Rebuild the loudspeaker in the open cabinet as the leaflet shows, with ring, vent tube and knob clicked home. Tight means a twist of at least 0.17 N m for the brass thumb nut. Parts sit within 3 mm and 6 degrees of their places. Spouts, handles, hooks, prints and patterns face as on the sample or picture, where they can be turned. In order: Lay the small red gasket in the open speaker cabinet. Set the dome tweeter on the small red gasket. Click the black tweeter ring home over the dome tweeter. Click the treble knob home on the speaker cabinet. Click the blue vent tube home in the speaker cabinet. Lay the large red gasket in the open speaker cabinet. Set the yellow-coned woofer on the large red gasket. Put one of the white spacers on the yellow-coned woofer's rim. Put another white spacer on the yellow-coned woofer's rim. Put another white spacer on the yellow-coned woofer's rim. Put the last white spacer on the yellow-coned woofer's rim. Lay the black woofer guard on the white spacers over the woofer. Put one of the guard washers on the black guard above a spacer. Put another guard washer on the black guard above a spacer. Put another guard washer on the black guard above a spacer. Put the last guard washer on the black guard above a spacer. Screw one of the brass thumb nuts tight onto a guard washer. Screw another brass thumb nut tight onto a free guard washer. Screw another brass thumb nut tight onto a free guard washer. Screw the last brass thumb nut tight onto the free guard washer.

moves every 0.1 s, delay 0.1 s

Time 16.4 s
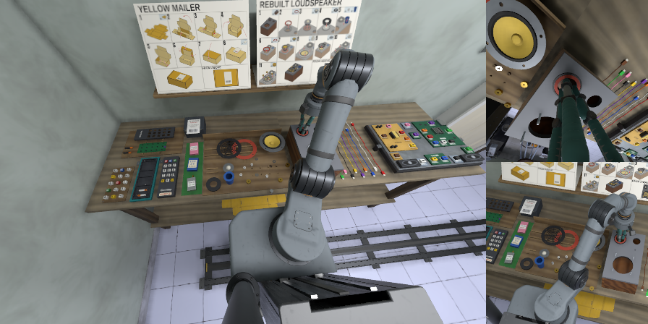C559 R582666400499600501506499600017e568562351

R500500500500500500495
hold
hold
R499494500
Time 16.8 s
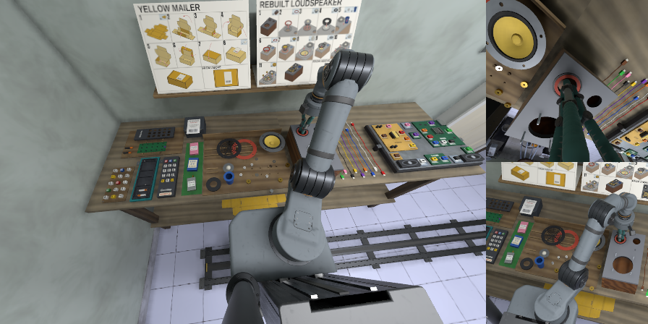C559 R582666400499600501506499600008e568562351

R498487499
R491482496500502500500
R481480493500505500540
R469483488500508500540
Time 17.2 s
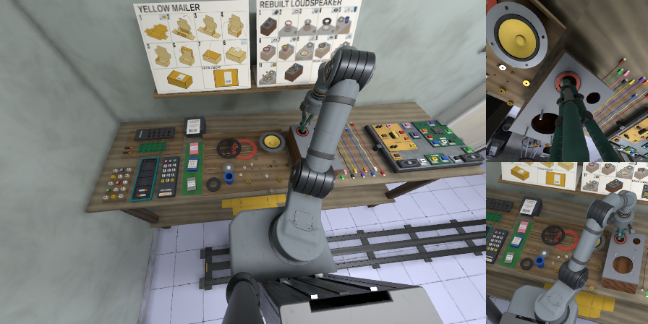C559 R579660399499600501509499600008e565558347

R459488483499510500540
R453494481499512500540
R452499480499512500540
R452502480499512500540
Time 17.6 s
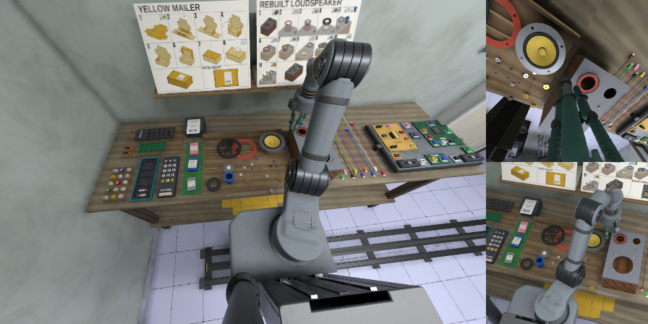C559 R564655393499600502522499598031e556553341

R452504480499512500532
R451506480499512500500
R452507481499512500500
R453508481499512501500
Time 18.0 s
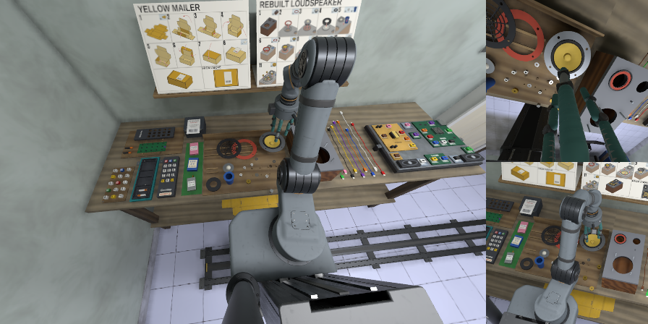C559 R543657384500600501539499592067e543549336

R452509481500513501500
R453511480500512500500
R453512480499512500500
R453513481499512500500
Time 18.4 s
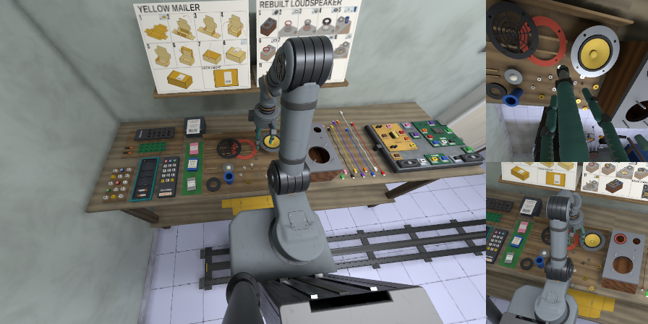C559 R522661375500600501555499583072e530548332

R454515481500512500500e465503498
R454517481500512501500e463504499
R455518481500512501500e464507500
R457521482500511500500e465509503
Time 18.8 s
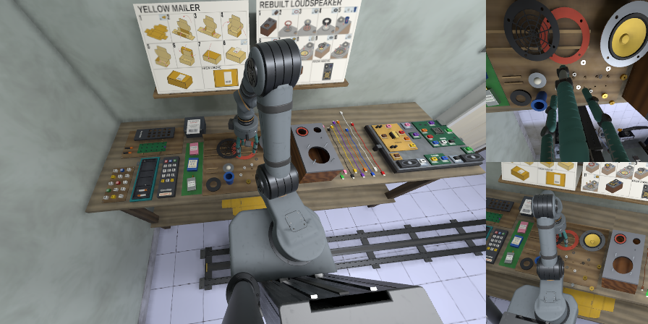C559 R500669366500600500571500570072e511550332

R460523484500510500500e466512505
R468524487500508500500e469513507
R477523491500506501500e476513508
R487517495500503501500
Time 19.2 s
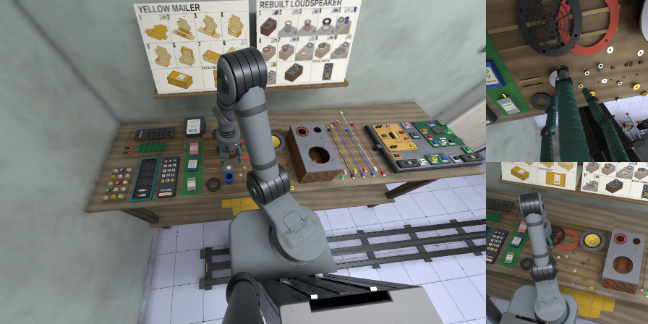C559 R484679360501600500580499560072e498555335

R494511497
R498505499
hold
R500500500
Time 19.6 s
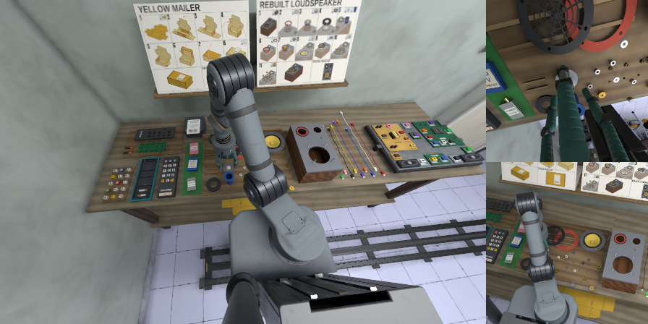C559 R481684359500600500581500558072e495557336

hold
R501500500500501500500
hold
R500500500
hold
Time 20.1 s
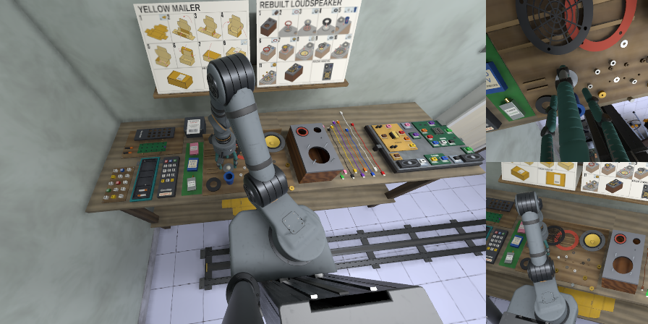C559 R481684359500600500582500558072e495557336

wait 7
R500505500
R501511499
R501515499
R501516499
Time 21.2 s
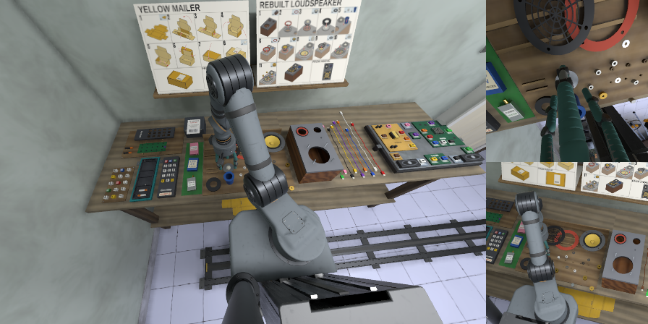C559 R482687358500600500582500558072e494560338

R500514500
R500510500
R500505500
hold
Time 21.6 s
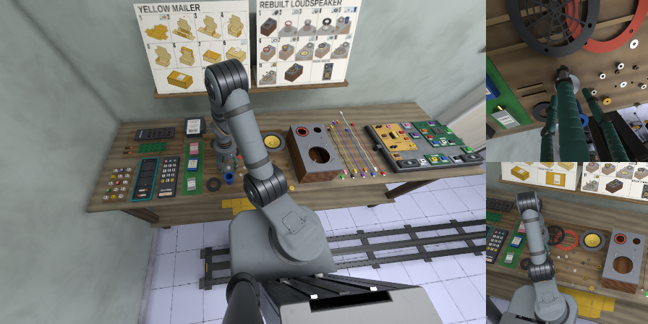C559 R482692358500600500582500558072e492563341

hold
R500500500500500500483
hold
hold
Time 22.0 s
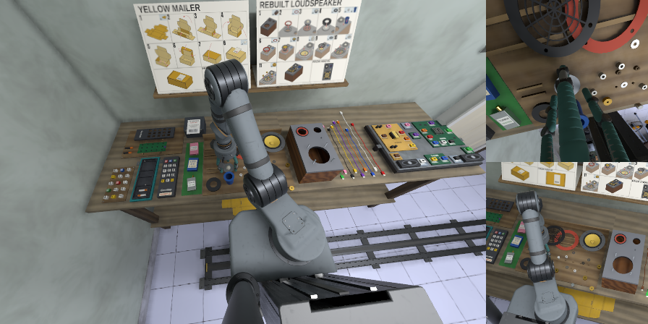C559 R482692358500600500582500558068e492563341

hold
hold
hold
R500500500500500500492
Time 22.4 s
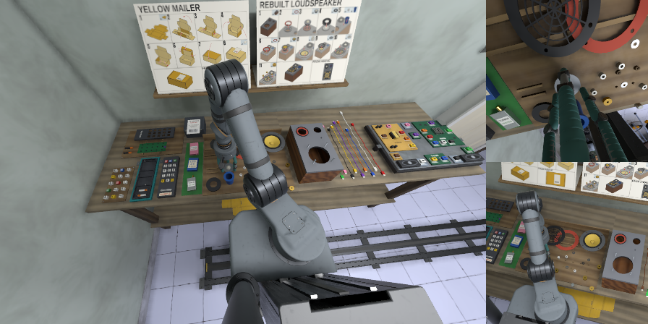C559 R482692358500600500582500558059e492563341

hold
hold
R500500500500500500504
hold
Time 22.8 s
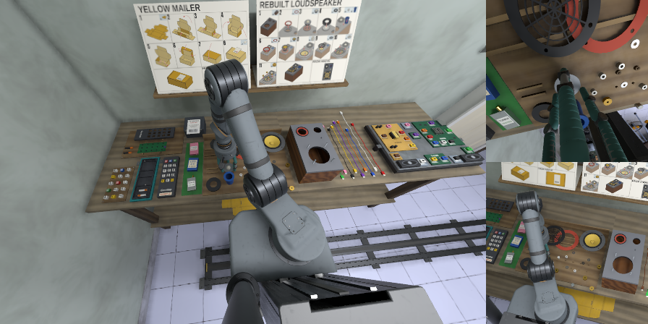C559 R482692358500600500582500558059e492563341

hold
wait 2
R501494500
R503486502
R512475505
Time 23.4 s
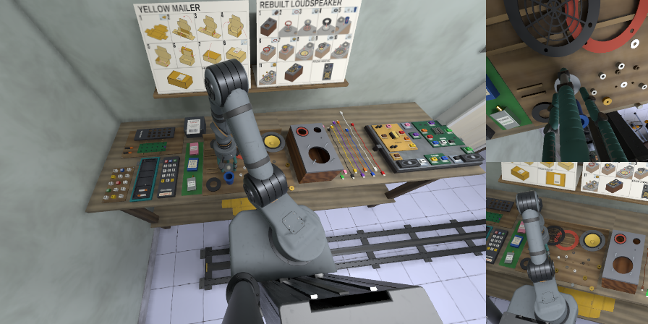C559 R482691358500600500582500558059e492562341

R522467509
R533464513
R540466516
R544469519
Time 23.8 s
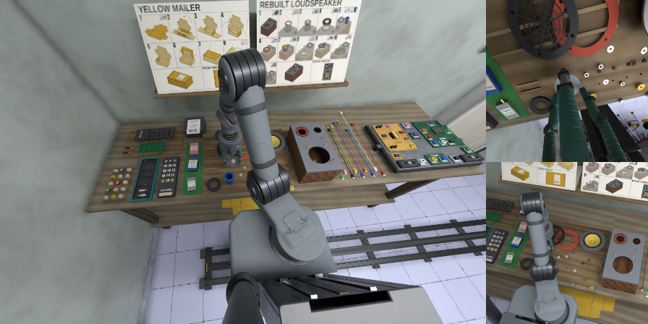C559 R493677363500600500582500558059e508552334

R545472520
R546474520
R546476519
R547478520
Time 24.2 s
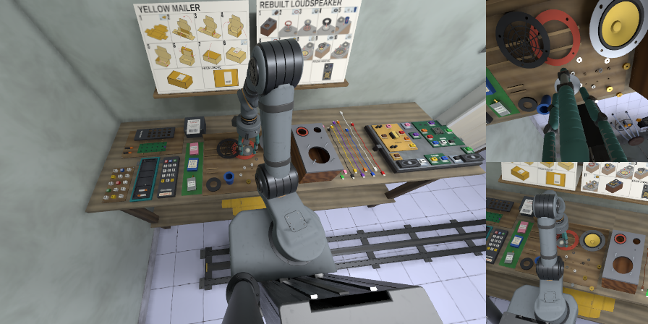C559 R512664371500600500582500558059e523548331

R547479520
R548480520
R548481520
R550483521
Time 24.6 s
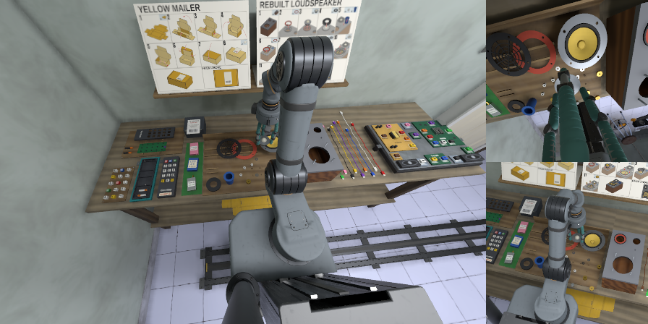C559 R530656378500600500582500558059e533547332

R550484521
R550486521
R550489521
R551492522
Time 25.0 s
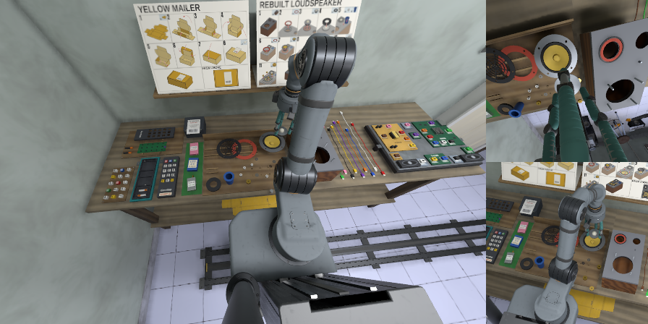C559 R554648389500600500582500558059e549550337

R550497522
R546504520
R540511517
R528517512
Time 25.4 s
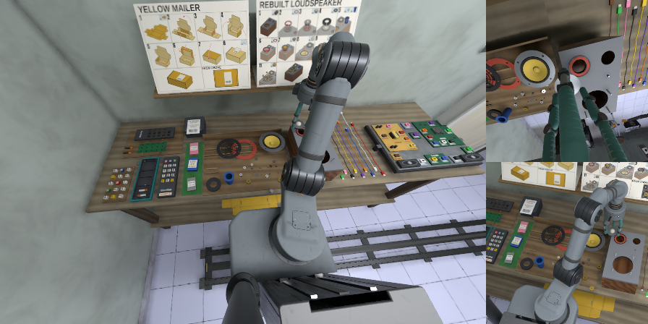C559 R575648397500600499582501558059e561556346

R515519506
R506516502
R501511500
R500507500
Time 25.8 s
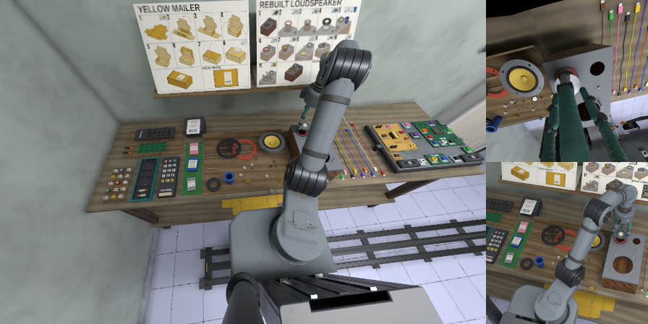C559 R582655400500600500582500558059e564559348

R500506501
hold
R499501500
hold
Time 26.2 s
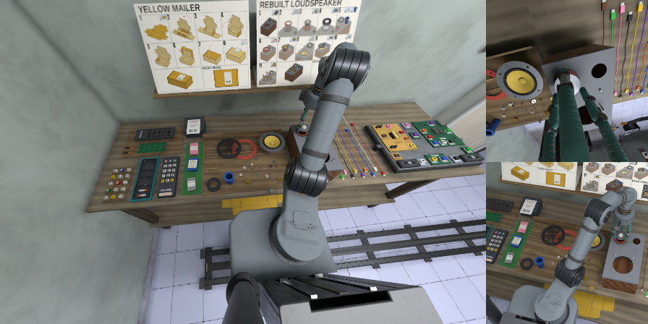C559 R582658400500600500582500558059e564560349

hold
hold
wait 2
R501504499
R501508498498500499500
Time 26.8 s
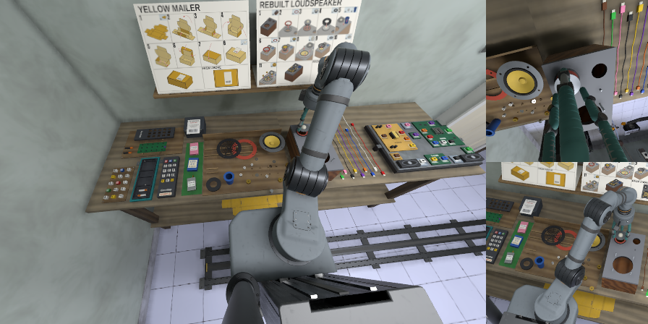C559 R582658400500600500582499558059e564560349

R501511498
R500512500
R500510500
R500507500
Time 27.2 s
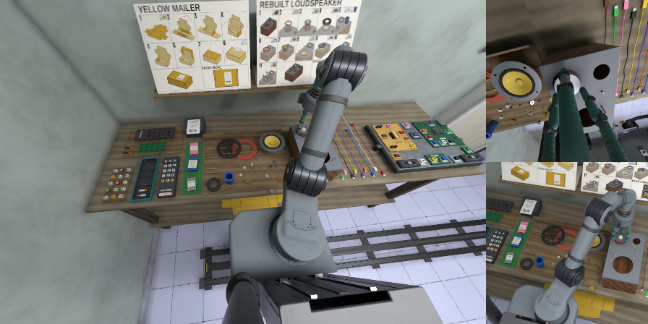C559 R582663400501600498582500558059e565562352

hold
hold
hold
R500500500500500500510
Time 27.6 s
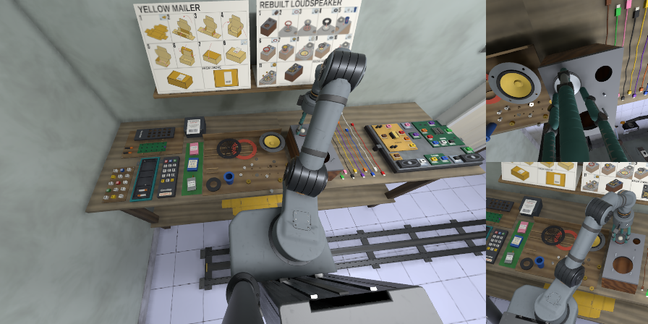C559 R582664400501600498582500558059e565563352

R500500500500500500509
hold
hold
hold
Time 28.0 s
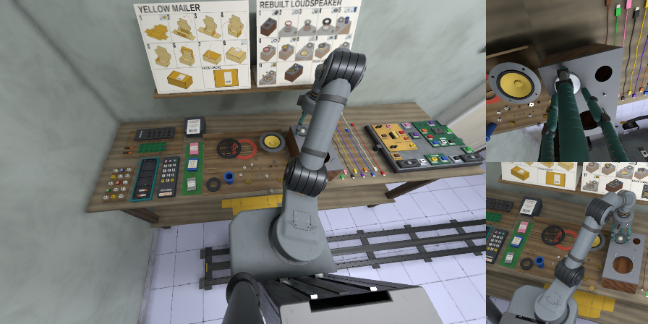C559 R582664400501600498582500558068e565563352

hold
R500494500
R499487499
R494478497
R488472493
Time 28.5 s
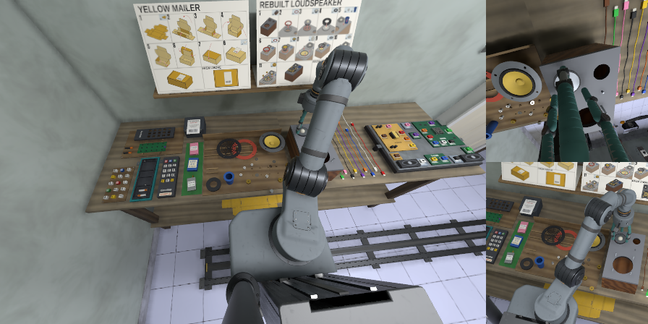C559 R581659399501600499582500558068e563560350

R475474487
R464482481500500500522
R457488478
R455492476
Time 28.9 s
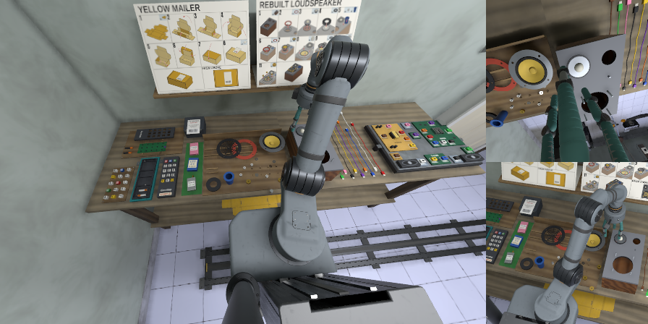C559 R567650392502600500582499558073e554552340

R454495475
R453498475
R453500474
R453501474499500501500
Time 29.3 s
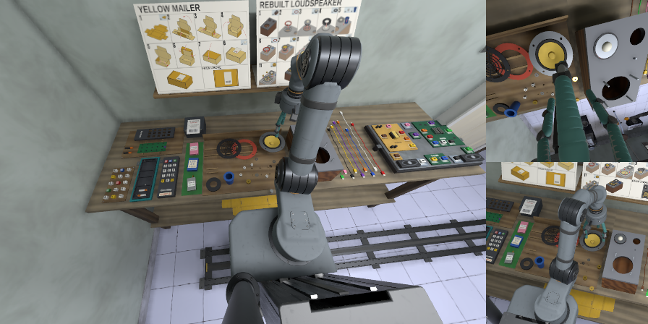C559 R547649381502600500582499558090e542546330

R453502475
R453503475
R454505475
R454506475
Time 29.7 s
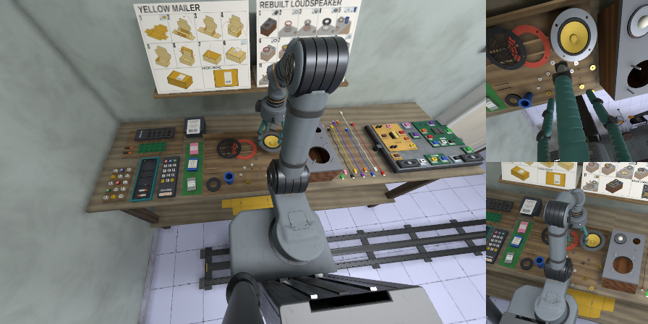C559 R529650371501600499582499558090e534544324

R454507475500499501500e473498485
R454508476e473499486
R453510475500500500500e475500489
R454511476e476500492
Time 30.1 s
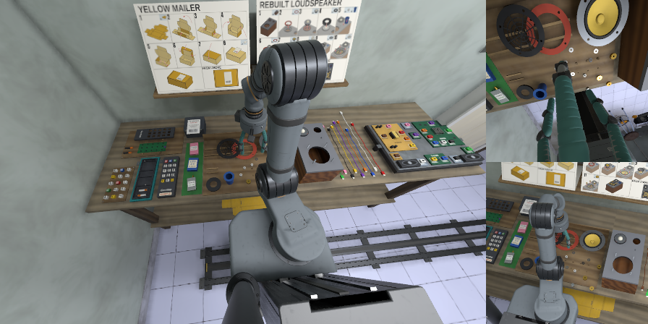C559 R506654359501600500581499558090e520543316

R456512476e474501494
R456514476500500501500
R456516476
R456519476
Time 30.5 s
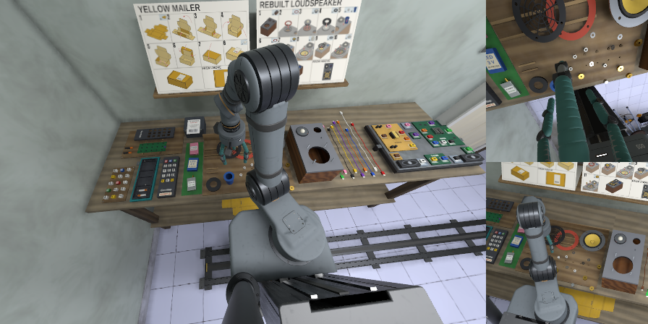C559 R487661349501600500582499558090e508544314

R457522478
R460525479
R464530481
R469535483
